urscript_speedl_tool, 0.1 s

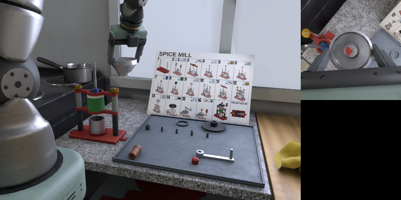R -89 141 897, -21 89 41, 88 0 47, 89. Camera 414, 0 30 95, 100 -1 0

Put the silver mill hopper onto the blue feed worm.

speedl(in_tool([0.102, -0.174, -0.118, 0.00, 0.00, 0.00]), a=5)
rq_move(73)
